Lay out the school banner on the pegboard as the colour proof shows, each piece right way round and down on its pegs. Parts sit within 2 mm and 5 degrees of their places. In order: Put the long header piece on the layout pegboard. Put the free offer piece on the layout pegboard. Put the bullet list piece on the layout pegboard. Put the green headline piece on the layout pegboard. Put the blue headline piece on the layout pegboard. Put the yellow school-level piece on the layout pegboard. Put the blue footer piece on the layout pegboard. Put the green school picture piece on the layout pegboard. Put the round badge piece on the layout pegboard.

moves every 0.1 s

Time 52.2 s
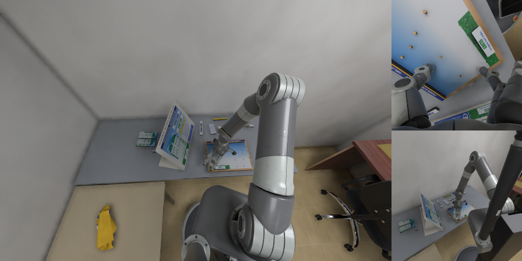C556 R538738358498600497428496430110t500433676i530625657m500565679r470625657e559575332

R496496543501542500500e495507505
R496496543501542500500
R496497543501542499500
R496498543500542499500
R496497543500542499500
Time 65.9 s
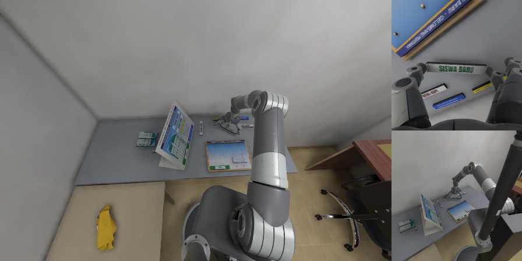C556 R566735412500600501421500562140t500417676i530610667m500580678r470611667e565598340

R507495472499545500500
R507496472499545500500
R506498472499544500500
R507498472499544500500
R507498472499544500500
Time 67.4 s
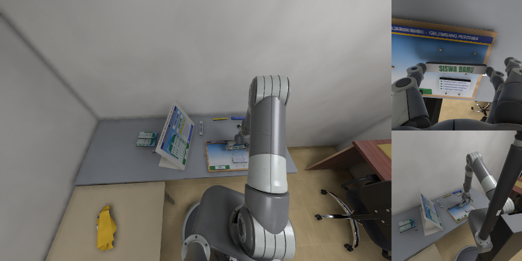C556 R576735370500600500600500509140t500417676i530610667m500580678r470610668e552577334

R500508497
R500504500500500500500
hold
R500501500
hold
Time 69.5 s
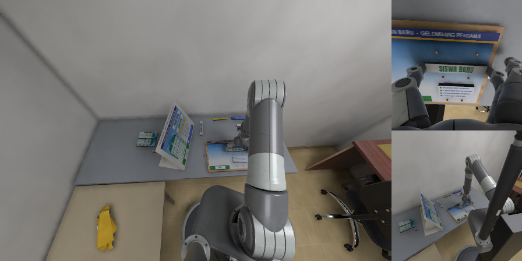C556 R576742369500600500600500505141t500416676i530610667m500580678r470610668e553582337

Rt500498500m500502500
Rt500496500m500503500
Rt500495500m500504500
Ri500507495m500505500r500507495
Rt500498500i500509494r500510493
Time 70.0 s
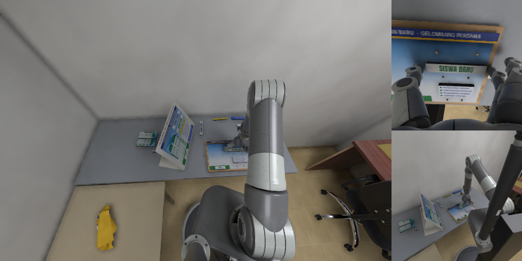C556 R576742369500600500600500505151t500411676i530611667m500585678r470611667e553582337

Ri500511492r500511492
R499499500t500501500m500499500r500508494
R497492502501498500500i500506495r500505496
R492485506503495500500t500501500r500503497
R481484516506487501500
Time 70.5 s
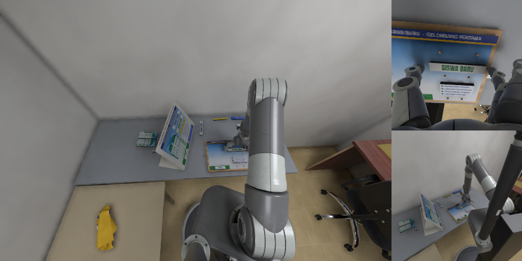C556 R574738371500600502600500509151t500411676i530623658m500586678r470623658e553579335

R469489525509479502500r500501499
R460493532511474503500
R454496537512470505500
R453497539513469507500
R453498540512469509500
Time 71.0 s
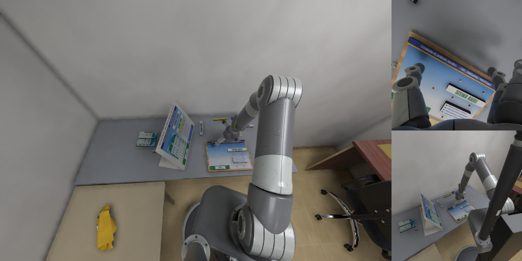C556 R552734389488597519583500556151t500412676i530624657m500586678r470625657e562578333

R453500541511468511500
R454500541510468512500
R454500541508469514500
R455501541507470514500
R462502536505474513500
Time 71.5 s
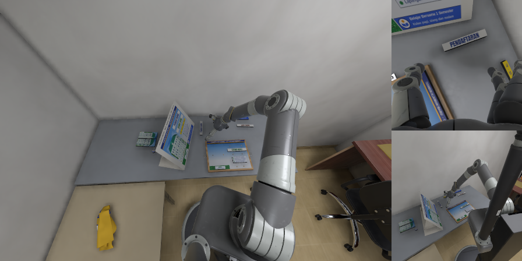C556 R526734411456588517536500593151t500412676i530624657m500586678r470624657e575598338

R467502530503478511500
R472502526503482510500
R477504521502485508500
R485505514501490506500
R492503506
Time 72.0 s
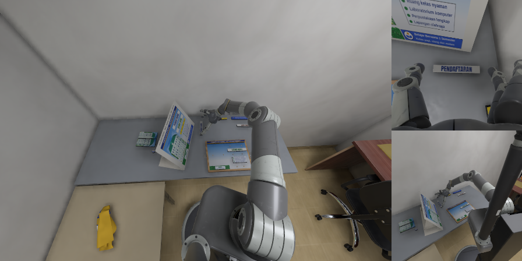C556 R512736423440580502504500600151t500412676i530624657m500586678r470624657e569623342

hold
hold
R501500500500500500500
hold
R500500500
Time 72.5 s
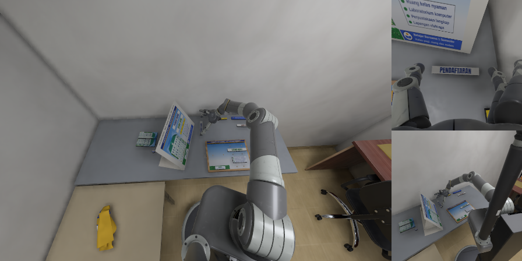C556 R511736423439579502503500600151t500412676i530624657m500586678r470624657e568624343

R500503499
R499511499
R499518500
R499520500
R499517500
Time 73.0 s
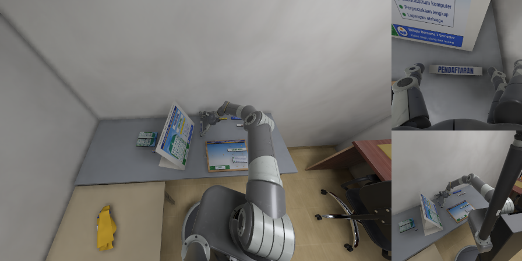C556 R511742423439579502503500600151t500412676i530624657m500586678r470624657e566630343

R500513499
R500508500
hold
hold
hold
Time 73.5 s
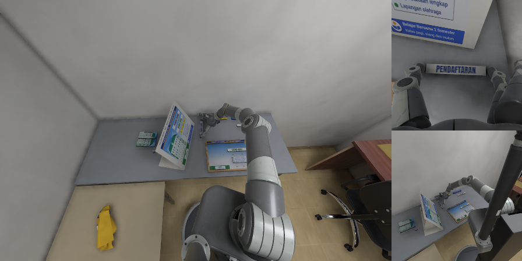C556 R511746423439579502503500600151t500412676i530624657m500586678r470625657e565634343

Rt500503500m500496500
Rt500505500m500494500
Rt500505500m500494500
Rt500505500m500494500
Rt500502500m500498500
Rt500502502i500498502m500494502r500498502
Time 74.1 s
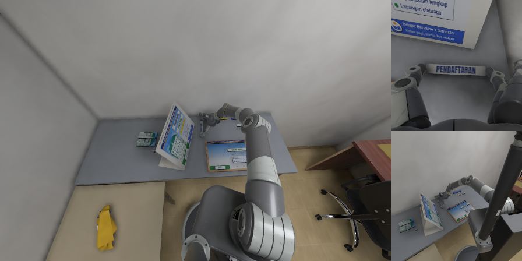C556 R511746423439579502503500600141t500416675i530624657m500580677r470625657e565634343

Ri500495505r500493506
Rt500504502i500493506m500493502
Rt500504501i500492506r500493506
Ri500496503r500492506
Ri500495503
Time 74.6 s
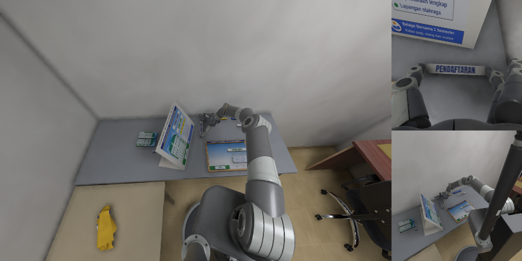C556 R511746424439579502503499600140t500415676i530616664m500578678r470621660e565634343

Ri500495503
R501494500r500492506
R505485501499501500500
R517479502499507500500
R531479501499513501500
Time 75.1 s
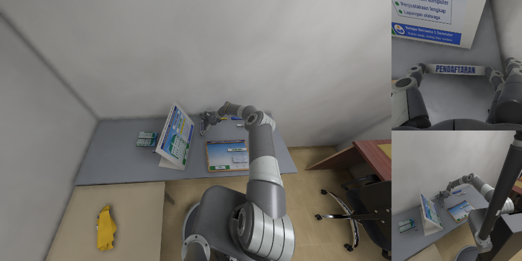C556 R514741424439579505508500600140t500416676i530611667m500578678r470612667e570627342

R541483495500518501500i500499501r500498501
R544488488500522500500
R546491482500525500500
R548493476500527500500
R549495472500529500500
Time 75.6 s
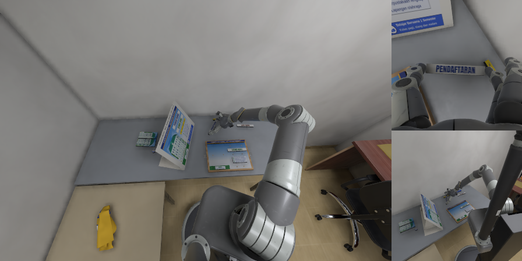C556 R536734419445579528545500590140t500416676i530610668m500578678r470610668e594608331

R548496469500530501500
R546498466500529500500
R543499463499529500500
R540499461500530500500
R538500459500530500500
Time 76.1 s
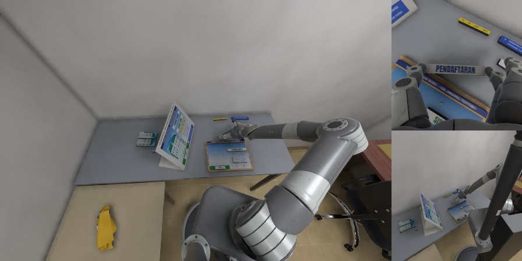C556 R564733399472579554589500546140t500416676i530610668m500578678r470610668e619603308

R533501457500528500500
R525504458500524500500
R516507464500519500500
R506511475500511499500
R500512486500505499500
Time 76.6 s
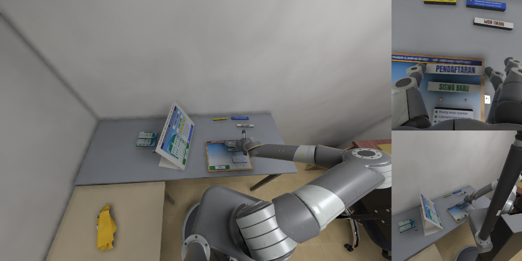C556 R576735379495579561600500507140t500416676i530610668m500578678r470610668e632613288

R499509495
R500505499
R500503500500500500500
hold
hold
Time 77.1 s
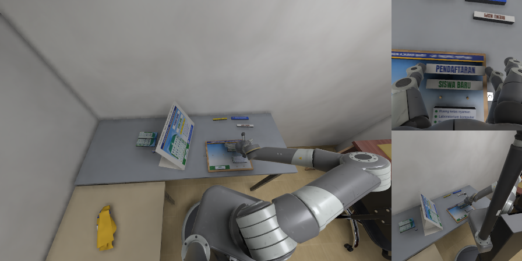C556 R576738377497579561600500505140t500416676i530610668m500578678r470610668e633616287

hold
R499503500e501508498
R499507499e502511497
R499508499e502510500
R500506500e500507500
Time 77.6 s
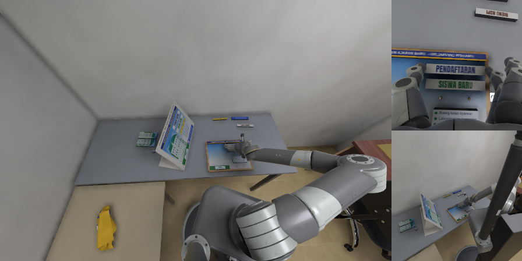C556 R576741377497579561600500505140t500416676i530610668m500579678r470610668e633620287

R501505501e500505500
R500505500e501505501
Re500503500
hold
hold
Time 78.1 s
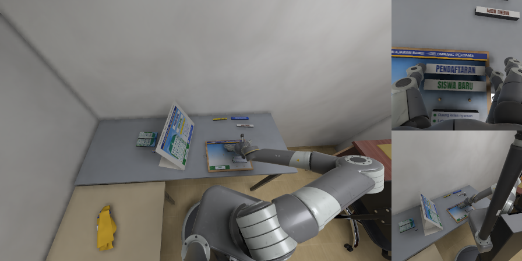C556 R576742377497579561600500505140t500416676i530610668m500579678r470610668e634621287

hold
Rt500503501m500496501
R500499500t500501500m500499500
Rt500499500m500501500
Rt500498500m500502500
Rt500496500m500503500
Rt500495500m500504500
Rt500497500i500507495m500506500r500507495
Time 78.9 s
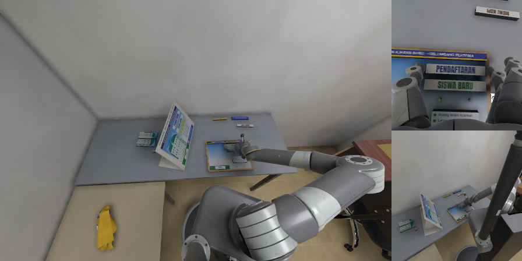C556 R576742377497579561600500505148t500412676i530610668m500583678r470610668e634621287

Ri500511492r500510493
R500499500i500511492r500511492
R500494500i500508494r500508494
R500489500i500505496r500505496
R500484500
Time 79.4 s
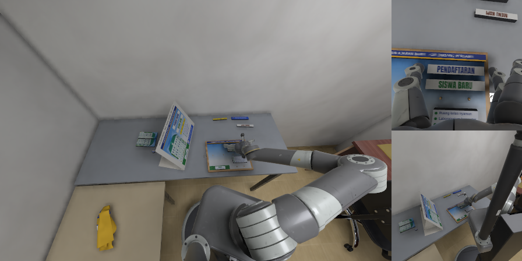C556 R576740377497579561600500505153t500410676i530623658m500587678r470623658e633619287

R500483500r500501499
R500490500i500501499
hold
hold
R497500509t500505500m500494500
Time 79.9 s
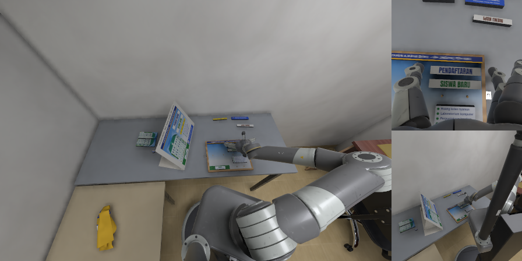C556 R576735377497579561600500505153t500410676i530625657m500587678r470624657e633614287

R493499520
R488500534m500495500
R485500544t500503500m500495500
R482499552500499500500t500503500
R481498557t500503500e469498543
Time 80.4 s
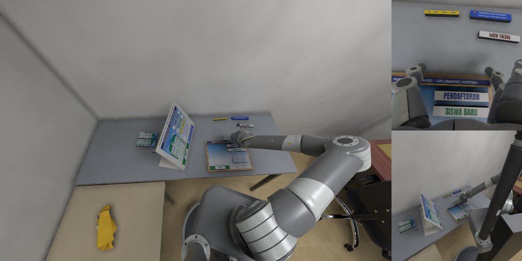C556 R569735397496579561600500506139t500417676i530625657m500578678r470624657e624613304

R480499558500499499500t500503500e466500542
R480499558t500501500i500499500m500496501
R480499558500499500500t500504501i500496503m500490502r500497503
R481500557t500501500i500501500m500498500r500500499
R483500553501499500500t500501499m500503499r500501499
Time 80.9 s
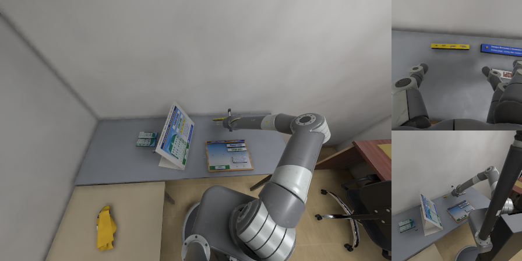C556 R558735429495579561600501508128t500420677i530622658m500571679r470623659e601612327

R484500547501499499500t500500499r500502498e456503528
R488502535500499499500e465505520
R492503523m500502500e476505512
R498503511e487503506
hold
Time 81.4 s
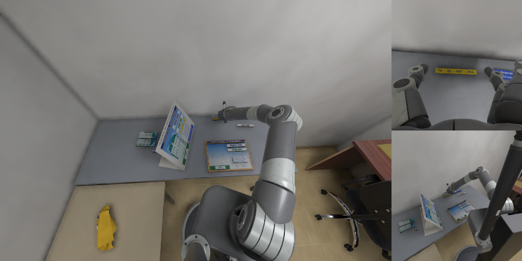C556 R552736446494579561600500509134t500421676i530624657m500577678r470625657e584614337

hold
hold
hold
R501509499
R501518499
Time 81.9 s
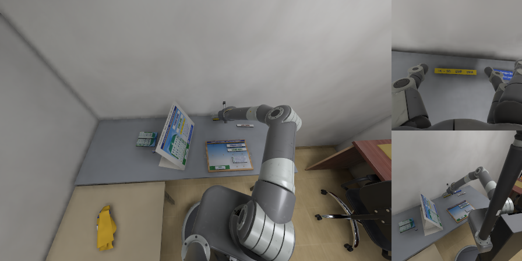C556 R553737446495579561600500509134t500421676i530624657m500578678r470625657e584615337

R500521500
R499518500
R500513500
R500509500
hold
